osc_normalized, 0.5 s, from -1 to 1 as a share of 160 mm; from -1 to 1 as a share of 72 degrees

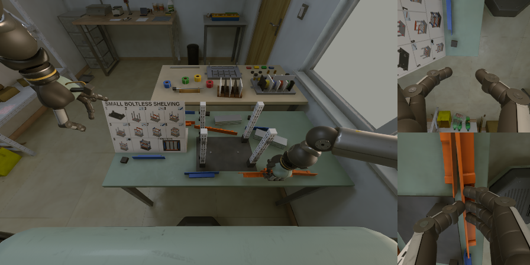R 379 -337 822, 15 0 -99, -99 -1 -15, 0, tips 0 -7 144, 23 8 146, 0 8 146, -23 7 146. L 433 369 1120, -1 0 -100, -100 5 1, 34, tips 0 27 145, 23 -102 129, 0 -25 146, -23 -101 131. Base. Head 0 52. Camera 129 0 1444, 62 0 -79, 0 -100 0

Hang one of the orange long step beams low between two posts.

[0.043, 0.016, 0.323, 0.001, 0.013, 0.019, 1.00, 0.000, 0.000, 0.000, 0.000, 0.000, 0.000, 0.000, 0.000, 0.000, 0.000, -0.001, -0.006, 0.000, 0.000, 0.000, 0.000, 0.000, 0.000, 0.46, 0.000, 0.000, 0.000, 0.000, 0.000, 0.000, 0.000, 0.000, 0.000, 0.000, 0.000, 0.000, 0.000, 0.000, 0.000, 0.000, 0.000]
